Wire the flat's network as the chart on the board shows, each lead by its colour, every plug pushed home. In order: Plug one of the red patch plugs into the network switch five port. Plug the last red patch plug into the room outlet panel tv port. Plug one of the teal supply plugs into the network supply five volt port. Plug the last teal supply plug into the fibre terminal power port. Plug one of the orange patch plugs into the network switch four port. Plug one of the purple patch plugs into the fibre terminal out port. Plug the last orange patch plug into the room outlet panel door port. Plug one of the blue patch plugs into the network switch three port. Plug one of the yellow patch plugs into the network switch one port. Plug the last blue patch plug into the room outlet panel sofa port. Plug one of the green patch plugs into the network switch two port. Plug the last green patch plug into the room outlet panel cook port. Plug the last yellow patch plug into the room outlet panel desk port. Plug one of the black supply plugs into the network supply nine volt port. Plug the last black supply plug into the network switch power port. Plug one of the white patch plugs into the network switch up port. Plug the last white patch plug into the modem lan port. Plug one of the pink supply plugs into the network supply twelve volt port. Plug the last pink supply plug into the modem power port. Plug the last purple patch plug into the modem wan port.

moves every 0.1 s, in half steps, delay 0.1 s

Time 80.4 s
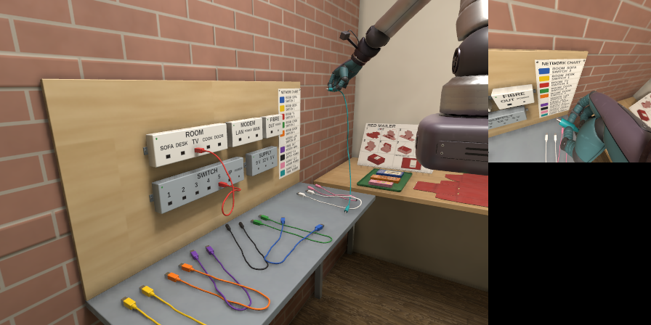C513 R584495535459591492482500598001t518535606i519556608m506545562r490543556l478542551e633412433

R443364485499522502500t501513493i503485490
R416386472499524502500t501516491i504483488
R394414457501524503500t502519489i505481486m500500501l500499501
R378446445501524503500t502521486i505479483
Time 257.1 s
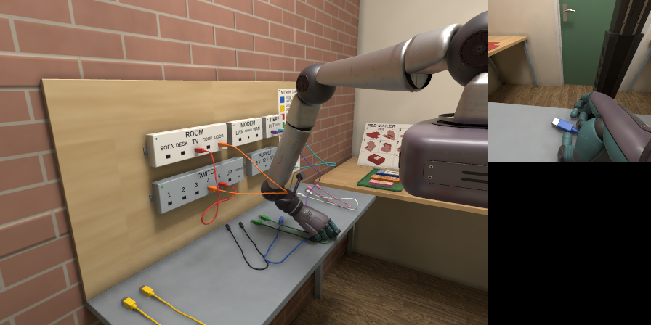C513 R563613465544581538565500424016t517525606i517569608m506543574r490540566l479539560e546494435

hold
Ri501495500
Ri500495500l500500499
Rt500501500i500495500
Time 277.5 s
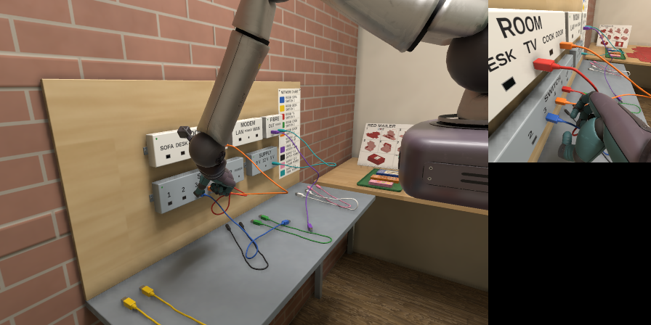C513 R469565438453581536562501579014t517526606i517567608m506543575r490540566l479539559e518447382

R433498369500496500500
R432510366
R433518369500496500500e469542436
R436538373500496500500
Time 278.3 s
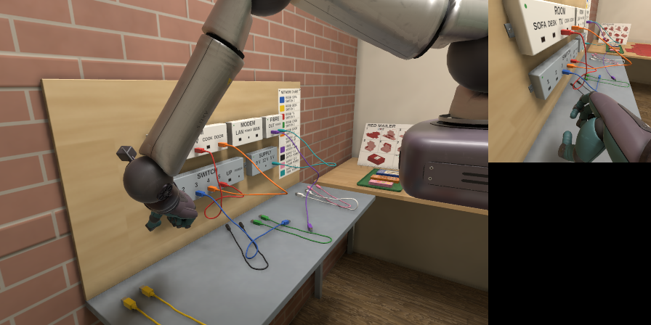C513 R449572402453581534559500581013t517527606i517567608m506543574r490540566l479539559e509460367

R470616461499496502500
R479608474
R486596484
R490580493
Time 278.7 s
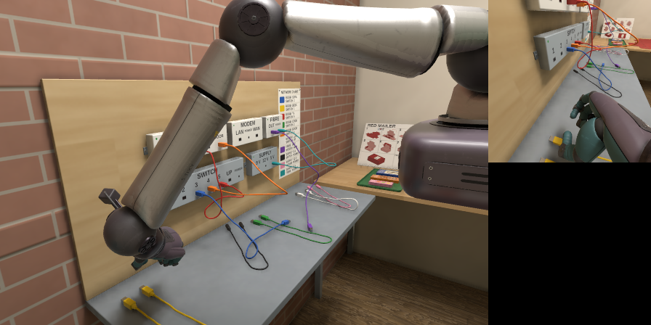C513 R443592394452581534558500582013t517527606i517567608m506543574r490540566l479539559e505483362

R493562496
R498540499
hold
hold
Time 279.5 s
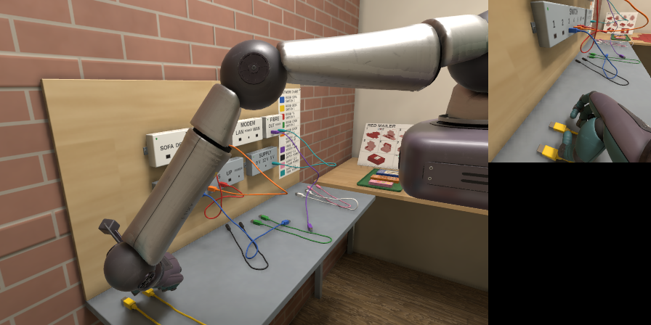C513 R442602393452581533557501582013t517527606i517567608m506543574r490540566l479539559e505492362

R488542534
R489546532
R495544524
R497538514
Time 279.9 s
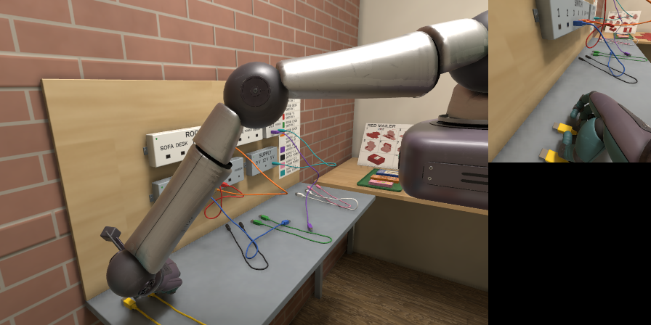C513 R439609398451581533557500583013t517527606i517567608m506543574r490540566l479539559e506501363

R501524507
hold
hold
hold
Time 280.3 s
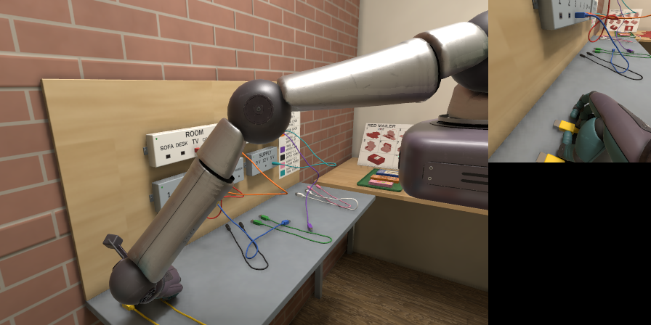C513 R439613399451581533556500583013t517527606i517567608m506543574r490540566l479539559e507505364

hold
hold
Rt500505500i501495500
hold
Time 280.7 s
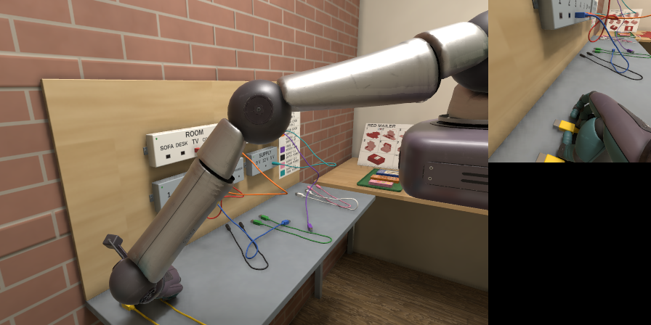C513 R439613399451581533556500583012t517528606i517566608m506543574r490540566l479539559e507505364

Ri500495500
Ri500495500
Rt500501500i500495500
Rt500502500i501495500
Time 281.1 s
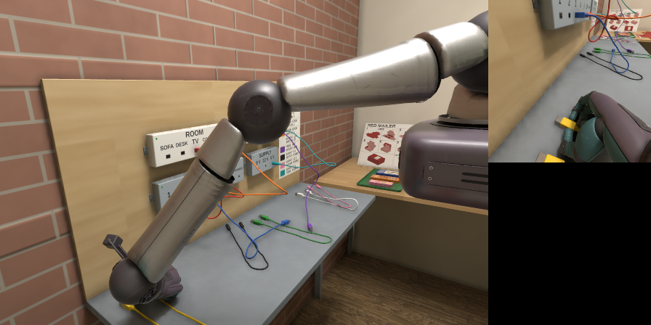C513 R439613399451581533556500583005t517532606i518560608m506543574r490540566l479539559e507505364

Rt500504498i501495497
Rt502515492i503485491m500500498r500500498l500500498
Rt503520489i504481487m500500497r500500497
Rm500500497r500500497l501500497
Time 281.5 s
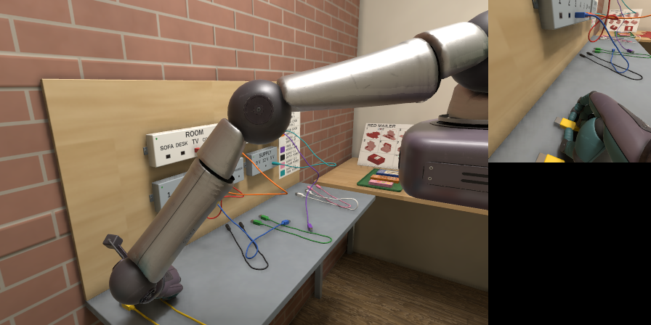C513 R439613399451581533556500583003t518533606i519559608m506543572r490540564l479539558e507505364

Rm500500497r500500497
Rm500500497r500500497l501500498
Rm500500497r500500497l500500498
hold
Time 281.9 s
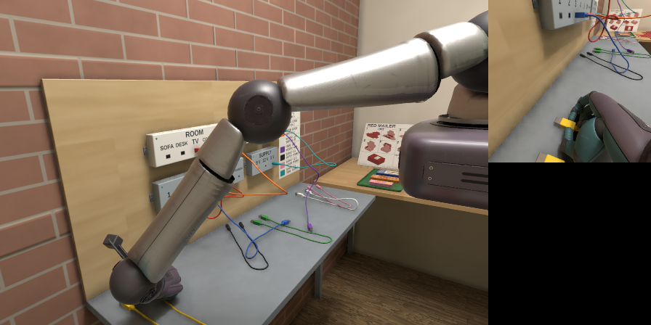C513 R439613399451581533556500583003t518533606i519559608m506543568r490540561l479539555e507505364

Rt502518490i503482488m500500497r500500497l500500498
Rt501513493i502486492m500500497l500501498
Rm500500497r500501497l500501498
Ri499486492m500501498
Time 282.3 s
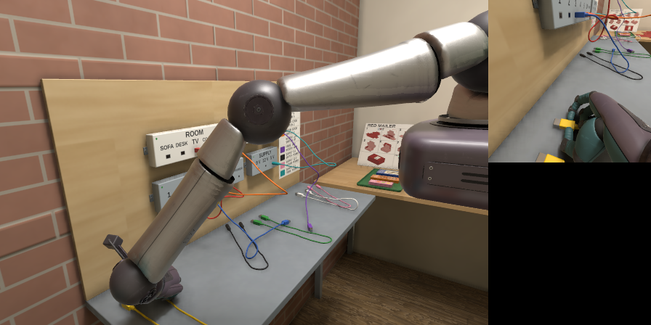C513 R439613399451581533556500583002t516533606i526557608m506543565r490540558l479540553e507505364

Rt502511495i494489493m500501500r500501500
Rt502504498i494496496m500500505r500499504l500500502
Rt502497500i498503498m500500506r500499508l500499506
Rt501495501i499506499m500500506l500499504
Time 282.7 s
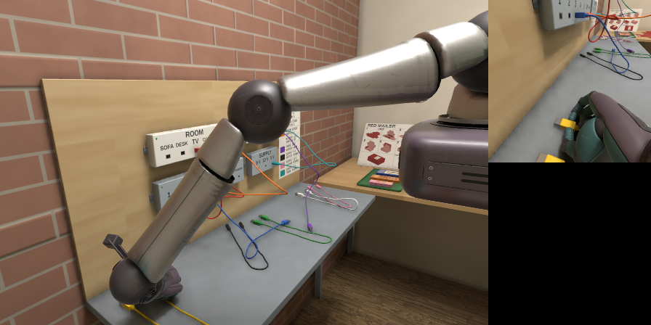C513 R439613399451581533556500583003t517533606i519560608m506544568r491540561l479540555e507505364

Rt501495501i499506500m500500506
Rt500497500r499500502l500500502
Rt500500499i500501500r499501502l500500503
Ri500499500l500500503
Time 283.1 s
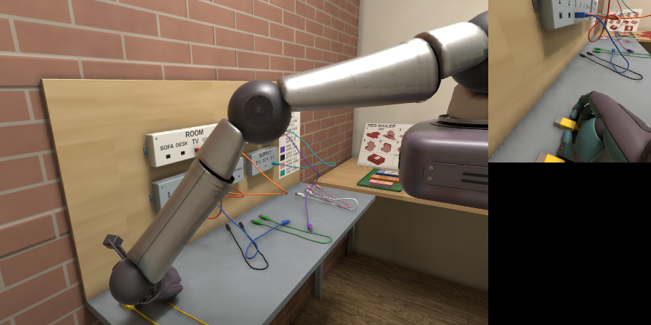C513 R439613399451581533556500583011t518528606i518566608m506544574r490540566l479539558e507505364

Rt500501500r500501502l501500503
hold
hold
hold
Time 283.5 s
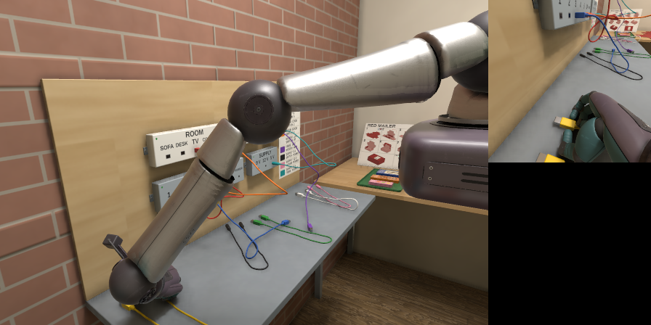C513 R439613399451581533556500583010t518529606i518565608m506544574r490541568l479539561e507505364

Rt500504500i501495500r500500499l500500499
hold
Rt500504500i501495500
R503498499i500495500
Rt501504497i501493496r500500499l500500499
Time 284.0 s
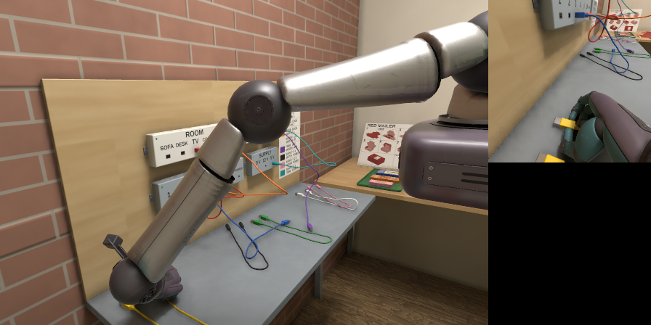C513 R439613399451581533556500583004t518533607i519560608m506544574r490541567l479539560e507505364

Rt502516491i503483489m500500497r500500497l500500498
Rt502520488i504481487l500500497
Rm500500497r500500497
Rm500500497r500500497l501500497
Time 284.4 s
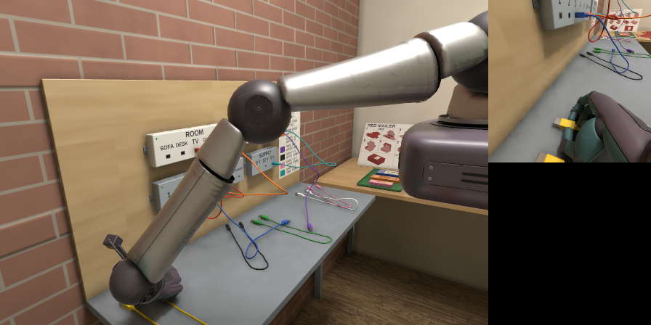C513 R439613399451581533556500583003t518533606i519559608m506544571r490541564l479539557e507505364

R502498501m500500497r500500497
Rm500500497r500500497l501501498
Rt501517490i503483489m500500497r500500497l500500498
Rt501513493i503486492m500500497l500500498
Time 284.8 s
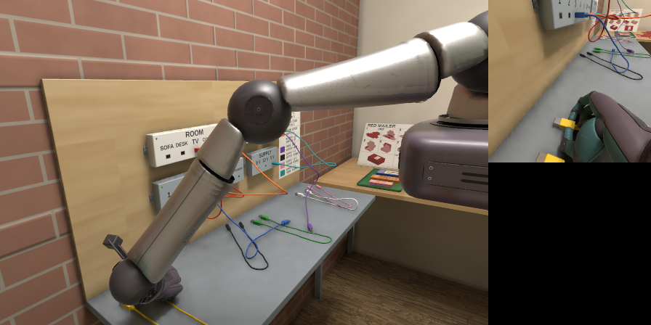C513 R439613399451581533556500583003t518534606i518559608m506544567r490540561l479540554e507505364

Rm500500497r500501497l500500498
Rm500500497l500501498
Rm500501498r500501498
hold
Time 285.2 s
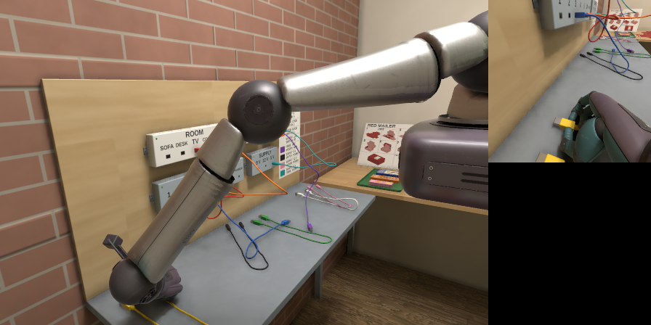C513 R439613399451581533556500583003t518533606i518559608m506544563r490541557l479540552e507505364

R503492499
R504476500r499501499l500501499e494478495
R504452500e488452492
R513424497503500504500
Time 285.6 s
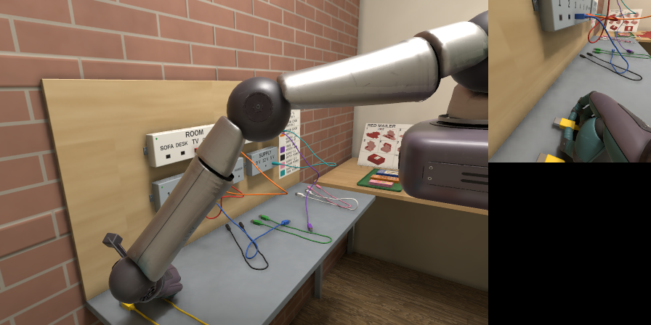C513 R439610399451581533556500583003t518533606i518559608m506545563r490542556l478541551e506502363

R523400498505500504500
R543386499505498507500
R556380508506498510500r500501500
R566382524506498510500t501515491i503484490
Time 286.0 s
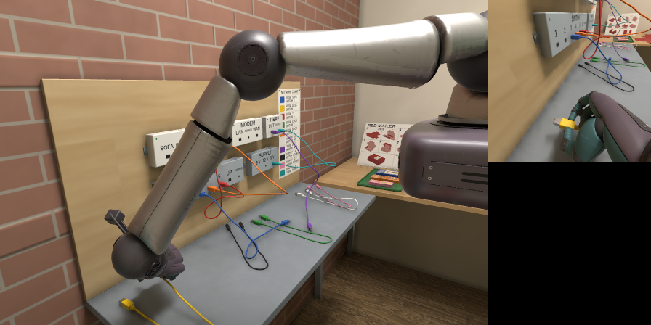C513 R444594398448578535556500583003t518533606i518559608m506545563r490542556l478541551e505482362

R567388546506500510500t501515492
R562396568t501517490i503482488
R554410585t502519489i503481487
R540430595t501515492i502485491m500501499r500501499l500501500e523428536
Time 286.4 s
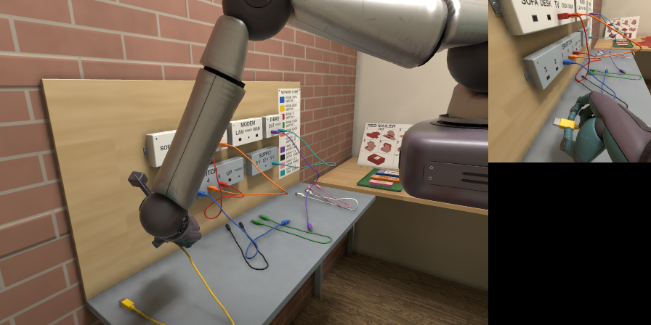C513 R453578407445575537555500583003t518534606i519559608m506545563r490543556l478541551e508463364

R526450597t501513493i502486492
R511472592
R502486583
R496496572
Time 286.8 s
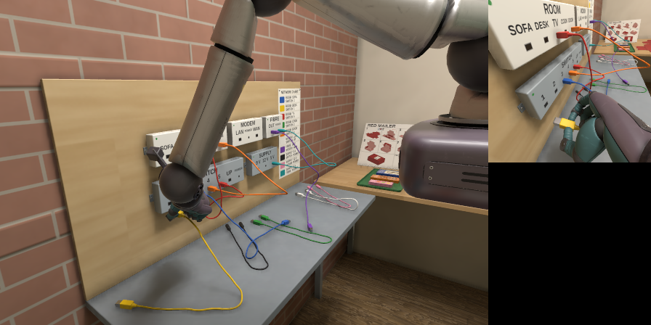C513 R455572421445575537556500583004t518533607i518559609m506546562r490544556l478542550e510458370

R495500555
R497502534
hold
R501500507
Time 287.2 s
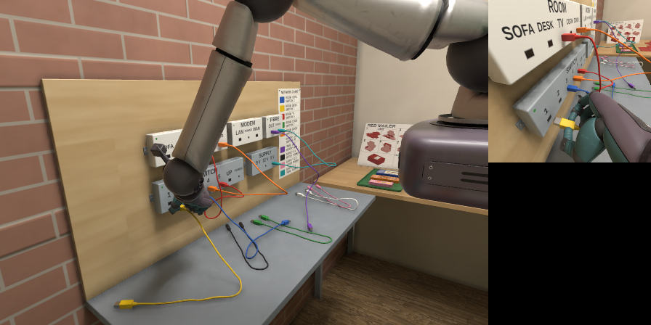C513 R454572428445575537556500583004t518533607i518559609m506546562r490544556l478542550e511459374

hold
hold
hold
Rt501512493i503487492
Rt500511494i502488493
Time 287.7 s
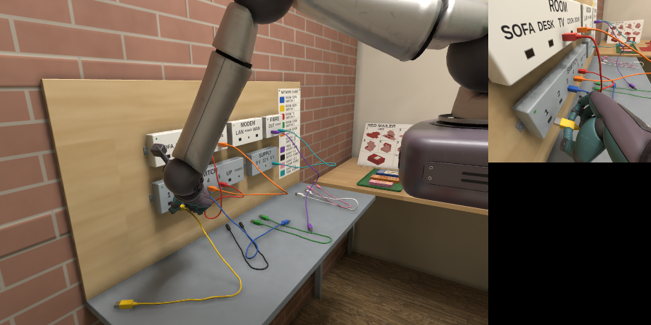C513 R454572429445575537556500583004t518533607i519559609m506546562r490544556l478542550e511459374

hold
Rt501510495
hold
Ri502489494
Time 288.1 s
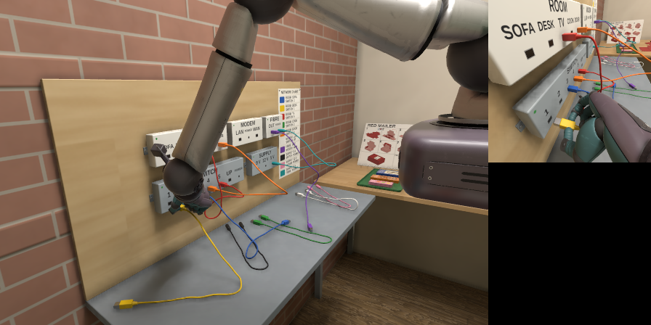C513 R454572429445575537556500583004t518533607i518559609m506546562r490544556l478542550e511459374

Rt501510495
Ri502490494
hold
Rt501512494i503488493m500499501
Rt501513493i503487492
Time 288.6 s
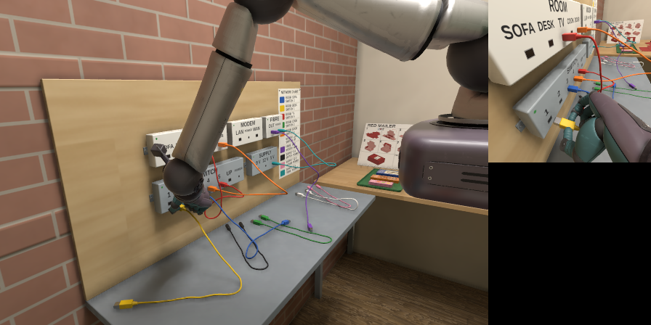C513 R454572429445575537556500583004t518533607i518559609m506546562r490544556l478542550e511459374

Rt501514493i502486492
hold
hold
hold
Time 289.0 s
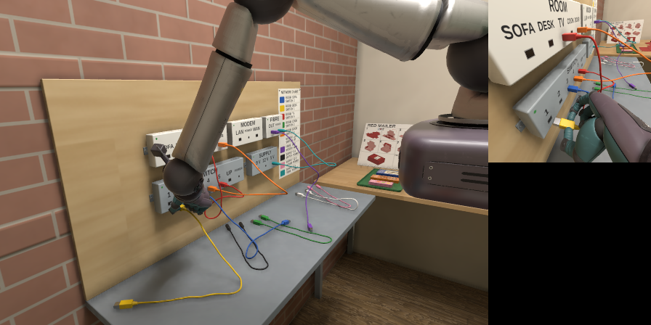C513 R454572429445575537556500583003t518533607i518559609m506545563r490544556l478542550e511459374

hold
hold
hold
hold
R496496503494498504500
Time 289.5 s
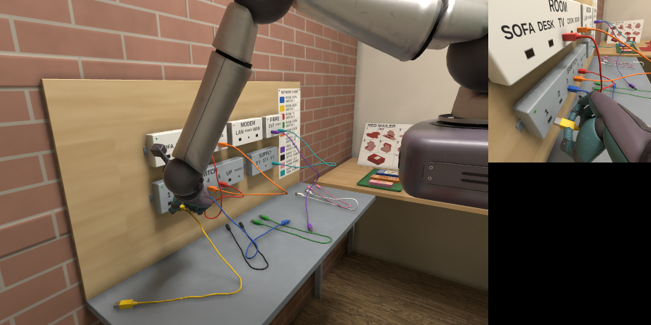C513 R454572429445575537556500583003t518533607i518559609m506545563r490544556l478542550e511459374

R490496506489498508500
R488494507488498510500
R489496508
R495498506493500505500
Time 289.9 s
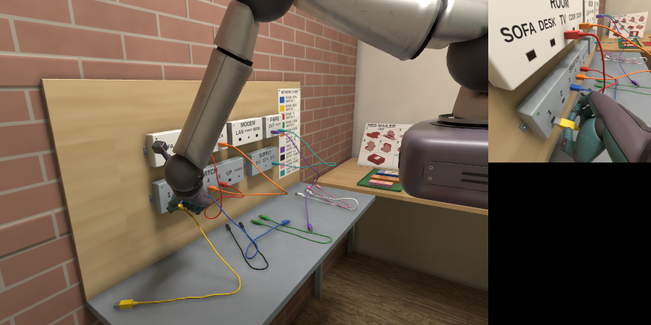C513 R452572429442574533555506583003t518533607i518559609m506545563r490544556l478542550e511458376

R497500505491500505500
R502500505491500505500
R504500506492500503500
R504502506492500503500t503517491i504483489
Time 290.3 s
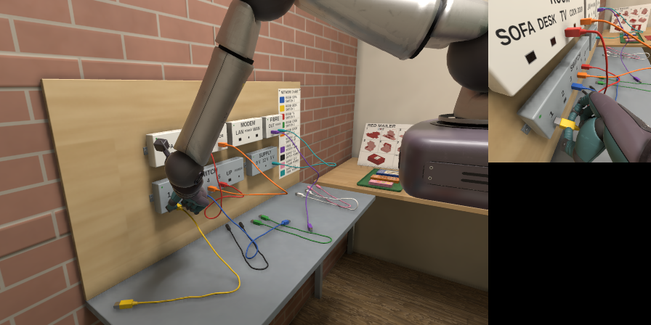C513 R452572430440574530555511583003t517533607i518559609m506545563r490544556l478542550e512457378

R503502508493504501500t503519489i504481487
R501498503492510494500m500501499
R498494499493516488500t502515492i503485491
R495490496494518481500t502514492i503486491
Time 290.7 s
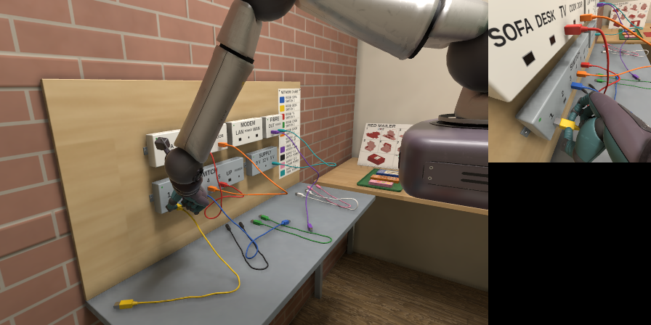C513 R452572430443577529558513580004t518533607i519558609m506546562r490544556l478542550e513457381

R494490495496516480500t503517491i503483489
R494492495498512486500t503519489i504481487
Rt504522487i505479485
Rt504524484i505477482
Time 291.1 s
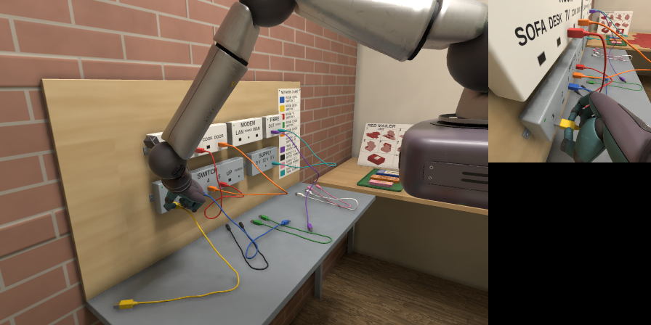C513 R451572430452582532565509576004t517533607i518559609m506546562r490544556l478542550e513459383

Rt504526482i506475480
Rt504527481i506474479
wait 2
R496496503498500499500
R493496505
R489496508
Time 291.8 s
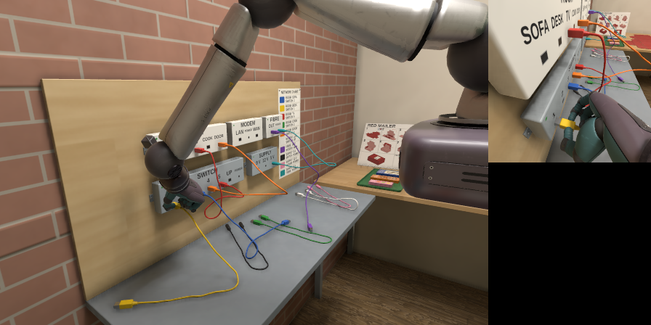C513 R451572430453582532566509575003t518534607i518559609m506546562r490544556l478542550e513459384

R487496509498498499500
hold
hold
hold
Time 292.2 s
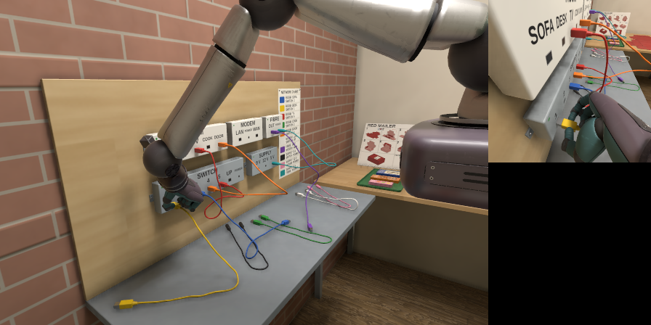C513 R450572430454583531565509575003t516534607i518559609m506546562r490544556l478542550e513460385

hold
hold
R496496503
hold
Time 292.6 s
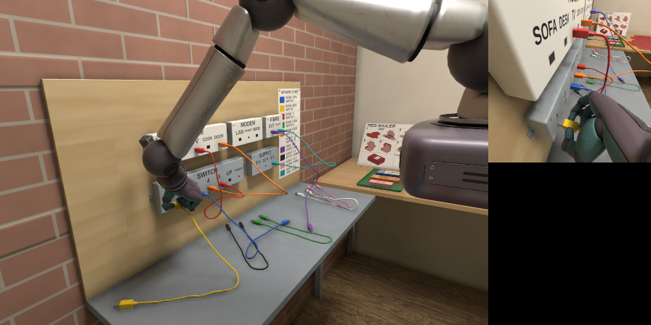C513 R450572430454583531565509575003t516534606i518559609m506546562r490544556l478542550e513460385

hold
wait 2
R500496500501500498500
R504496497500498496500
R502496496499498493500t507526482i506473478
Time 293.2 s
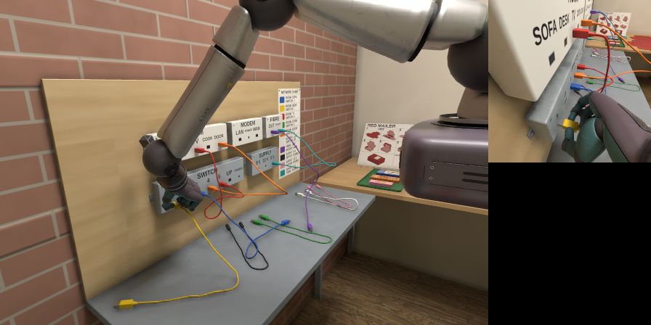C513 R450571430454583531565508575003t516534606i518559609m506546562r490544556l478542550e513460385

R502496496497498492500
R500496500498498495500
R499496506
R496496507
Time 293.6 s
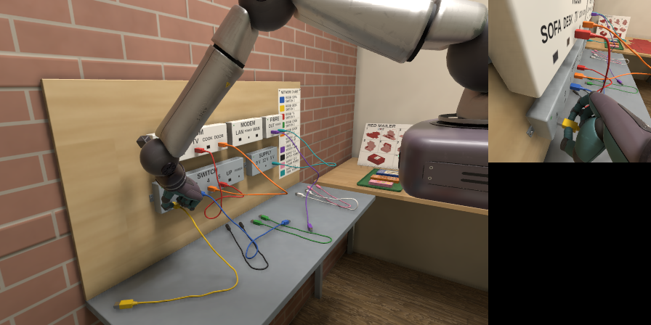C513 R450571430457585530565506576003t518534607i519559609m506546562r490544556l478542550e513460385

R494496508
R494496508501500503500
hold
hold
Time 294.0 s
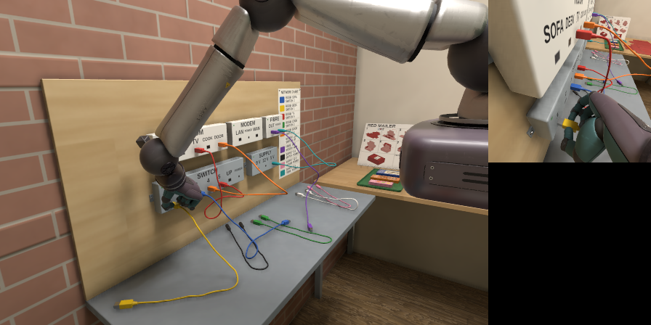C513 R450571430457585530565506576003t517534607i518559609m506546562r490544556l478542550e513460385

hold
hold
R497496501503500499500
R500496500505498498500
R503496499509498495500
